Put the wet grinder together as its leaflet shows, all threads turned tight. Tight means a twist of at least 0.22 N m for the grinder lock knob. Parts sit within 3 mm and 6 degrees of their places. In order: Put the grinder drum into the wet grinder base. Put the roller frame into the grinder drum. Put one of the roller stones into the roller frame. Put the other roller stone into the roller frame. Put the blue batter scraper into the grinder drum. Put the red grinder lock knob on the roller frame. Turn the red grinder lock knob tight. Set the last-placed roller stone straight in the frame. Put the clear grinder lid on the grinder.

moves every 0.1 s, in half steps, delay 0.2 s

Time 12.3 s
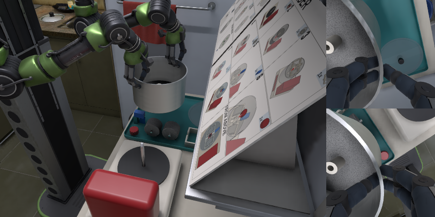C540 R477617426500600501428500431000t500494644i512507646m488507646e386592393 L515618463509599490572500569000t500508644i512492646m488492646e426592495

R458448392498522499500 L483448362500522500500
R459454388500520500500 L482454359498518499500
R463460386499518502500 L483460357498516499500
R465464382499514502500 L483464357498514499500
R468470379498512499500 L483470357500514500500
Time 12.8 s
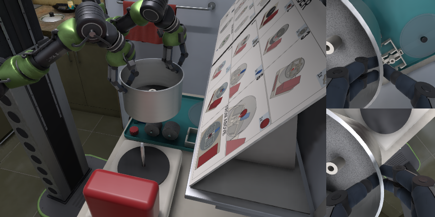C540 R470608404500600501418500443000t500494644i512507646m488507646e378592393 L513609435508599489582500557000t500508644i512492646m488492646e436590484

R472478376498512499500 L485476358498512499500
R475486378498512499500 L486486359498512499500
R478492382500510500500 L486492363498510499500
R478496395500510500500 L489496378500510500500t500474484i500524487
R482498412498508499500 L490500398500508500500
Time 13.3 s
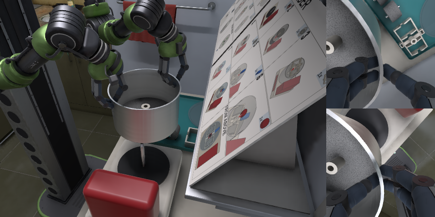C540 R465605378500600501413500450000t500494644i512507646m488507646e378592395 L510606406507599488587500550000t500508644i512492646m488492646e444585467

R485500433498508499500t500526484i500477487m500477487 L492500423498506499500
R488500455 L492500446498504499500
R492498474 L495496469
L497494488498502499500
hold
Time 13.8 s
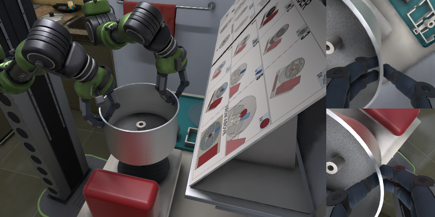C540 R462607364500600501411500454000t500494644i512507646m488507646e381592395 L509607389506599488589500546000t500508644i512492646m488492646e447580457

hold
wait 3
L497494507
L498494508
L498494508
hold
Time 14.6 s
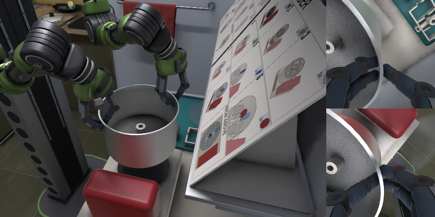C540 R462607363500600500411500454000t500494644i512507646m488507646e381592395 L509607388506599488589500546000t500508644i512492646m488492646e447580457

hold
hold
R496504503 L497504505501500498500
R496516505 L497516505
R496528505 L495526506
R496532505 L497530505i500525486
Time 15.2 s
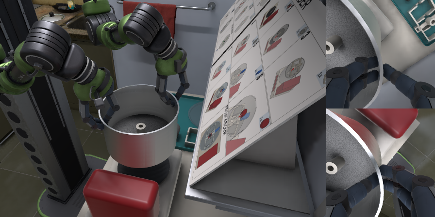C540 R462608363500600500411500454000t500494644i512506646m488507646e380592395 L509608389506599488589500546000t500508644i512492646m488492646e447581458

R496538505 L497536505
R496544505 L497544505
R496556503 L497556505
R496564503 L497564505
R496562503 L498560504
